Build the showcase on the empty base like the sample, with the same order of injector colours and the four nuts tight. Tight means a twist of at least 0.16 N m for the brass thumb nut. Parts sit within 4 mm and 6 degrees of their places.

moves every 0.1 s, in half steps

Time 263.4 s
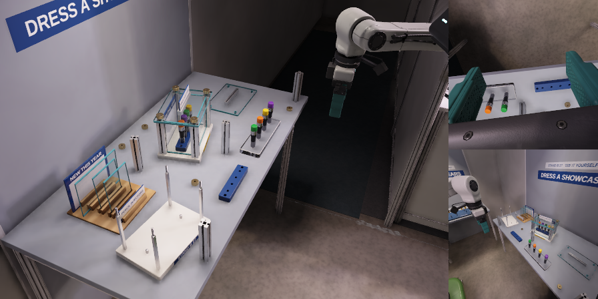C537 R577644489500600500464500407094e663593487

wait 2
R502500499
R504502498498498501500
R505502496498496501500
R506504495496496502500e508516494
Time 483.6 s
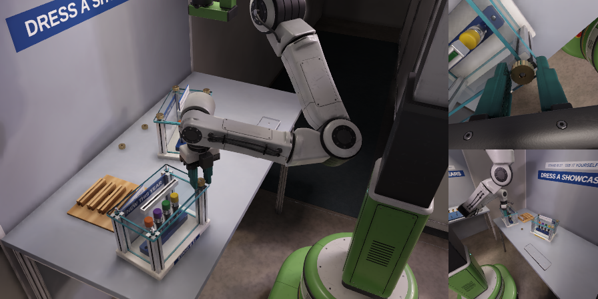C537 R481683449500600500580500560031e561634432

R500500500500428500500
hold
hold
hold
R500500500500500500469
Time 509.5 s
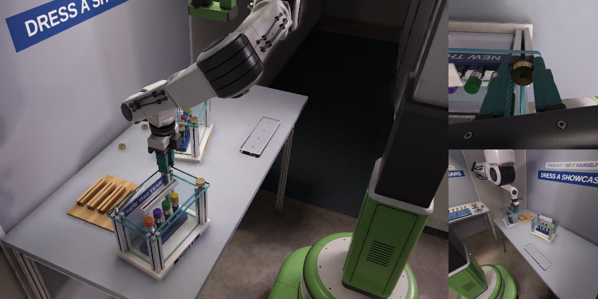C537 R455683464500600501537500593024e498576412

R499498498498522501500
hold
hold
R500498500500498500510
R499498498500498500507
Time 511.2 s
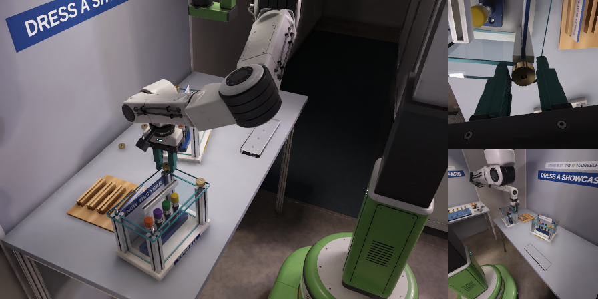C537 R455683464499600500402499518031e508591410

R500500500500380500500
R500498500502378499500
R502500499502378499500
R500500500502378499500
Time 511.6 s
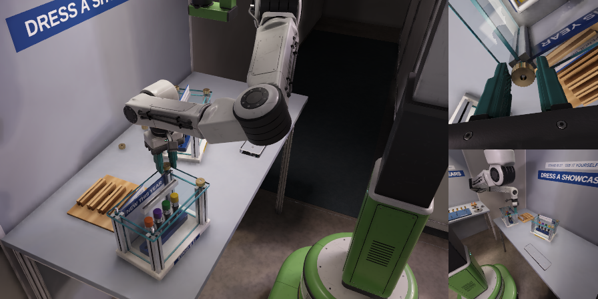C537 R455683464499600501425500434031e515602411

R500500500500378500500e521548512
R500500500500378500500
R500500500500380500500
R500500500502378499500
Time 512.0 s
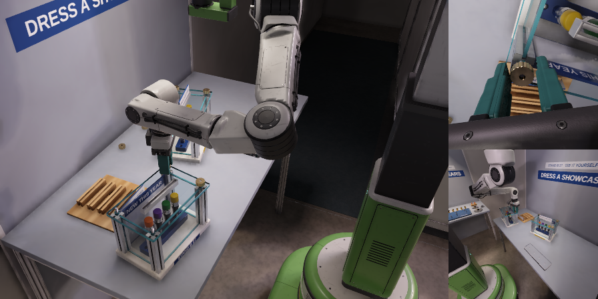C537 R455683464499600500504500400031e520613414

R501500502502378499500
R500500500502378499500e522558527
R500500500500380500500
R500500500499380498500
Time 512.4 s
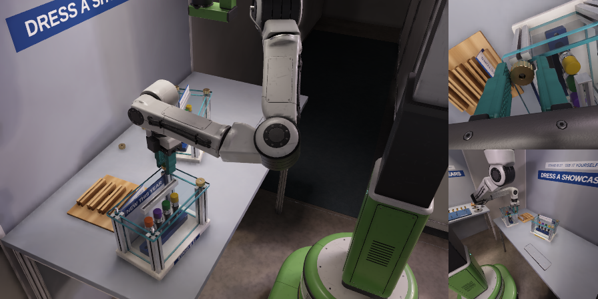C537 R455683464499600500581501441031e525626420

R501498502502378499500
R500500500502378499500e518562547
R500500500500378500500
R500500500500378500500
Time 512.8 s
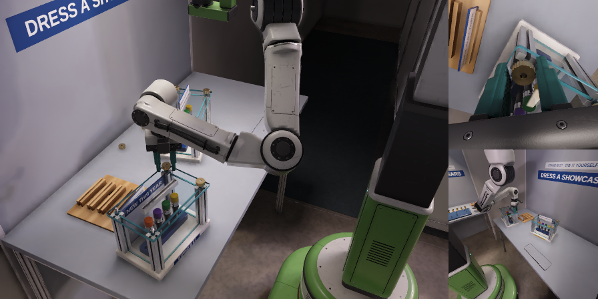C537 R455683464499600500596501526031e529640430

R503500501500390500500e508556554
R502500499500434500500
R500500500500476500500
hold
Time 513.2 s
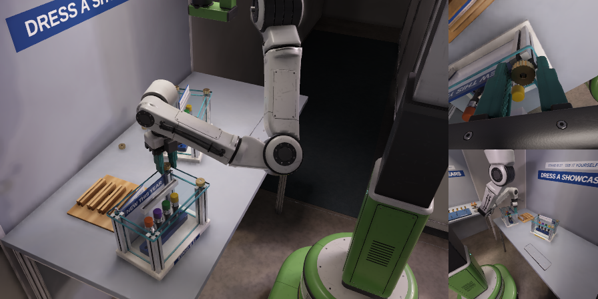C537 R455683464499600501577500563031e531648437

hold
R500498500500502500468
hold
hold
hold
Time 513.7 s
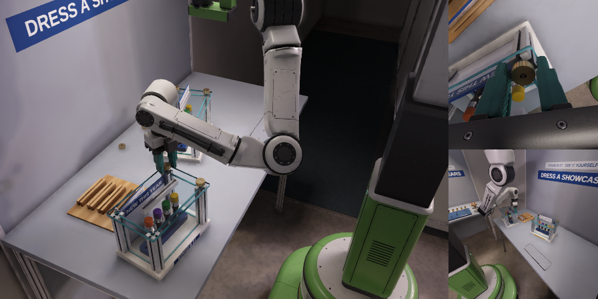C537 R455683464499600501578500563031e530648437

hold
hold
R500500500500512500500
R500500500498554501500
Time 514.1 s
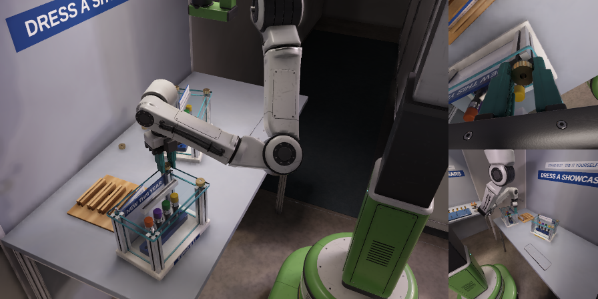C537 R455683464499600501580500560025e530647437

R500500500498598501500
R500500500498618501500e487434440
R500500500498620501500
R500500500498620501500
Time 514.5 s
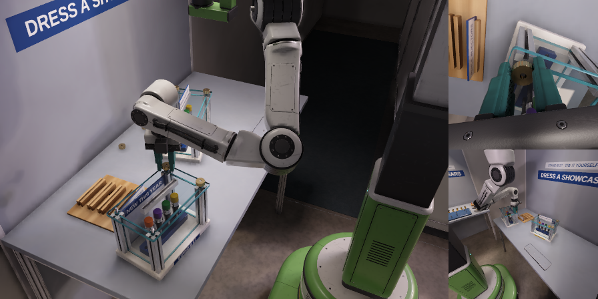C537 R455683464499600501599501486025e528635426

R500500500498622501500
R502500499498622501500e477430458
R502500499498622501500
R502500499498622501500
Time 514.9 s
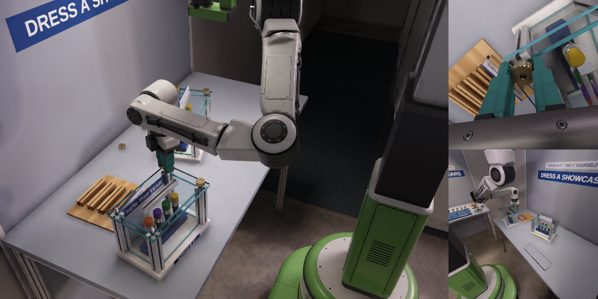C537 R455683464499600501551501414025e523621417

R502500499498622501500
R502500499498622501500
R502500499498620501500e473438480
R502500499498620501500
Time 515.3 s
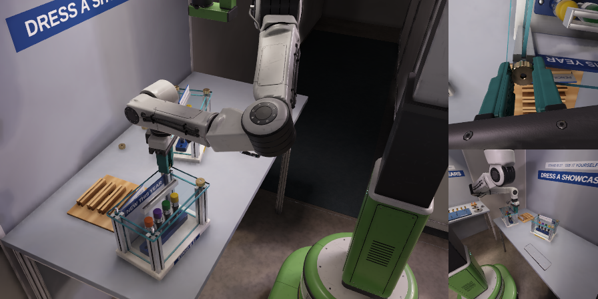C537 R455683465499600501465501406025e518609412

R502500499498622501500
R502500499496622502500
R501500497496622502500
R501500497498622501500
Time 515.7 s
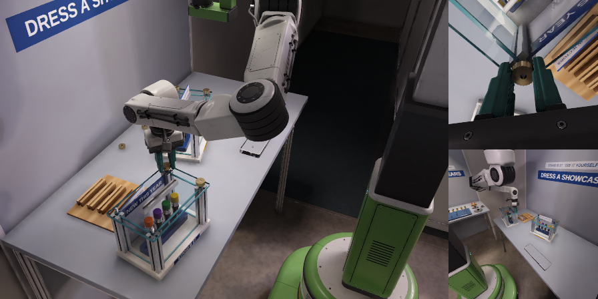C537 R455683465499600501405500469025e512598410

R501500497498622501500e470446497
R501500497496622502500
R501500497496622502500
R501500497498622501500
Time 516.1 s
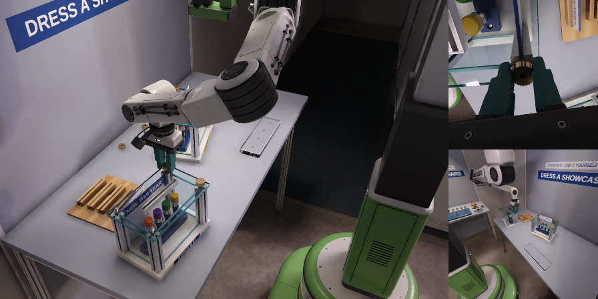C537 R455683465500600501417499555025e505587410

R499500498498620501500
R499500498499620503500
R499500498499622503500
R499500498498622501500
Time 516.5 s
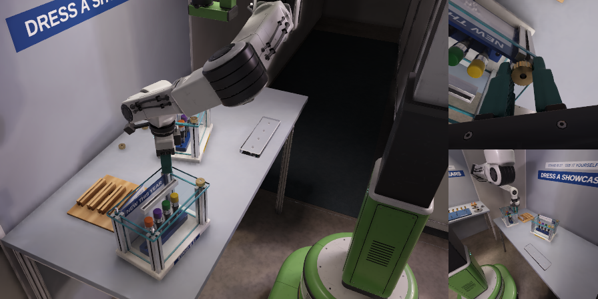C537 R455683465500600501490499600025e500579411

R499500498498612501500
R500500500498568501500
hold
hold
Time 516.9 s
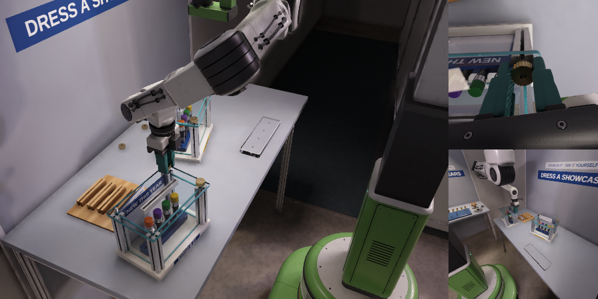C537 R455683464500600500541500591024e497575412

R500500500500500500510
R500500500500500500507
hold
hold
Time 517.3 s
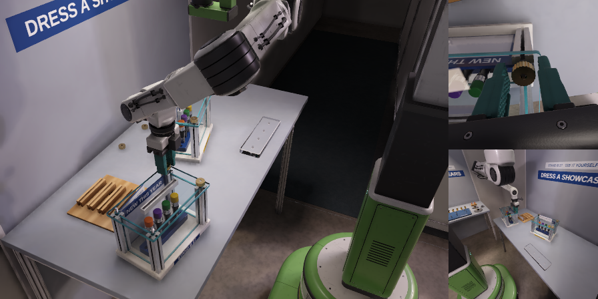C537 R455683464500600500541500591034e497575412

R500498500
R500498500500470500500
R500500500500422500500e513518494
R502500499500388500500
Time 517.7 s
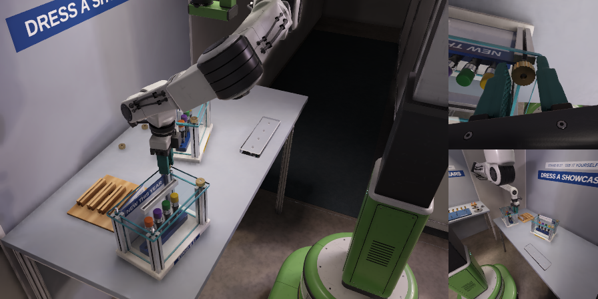C537 R455683464500600500506500600031e498577412

R500500500500378500500
R500500500500378500500
R500498500500378500500e524536495
R500500500502378499500
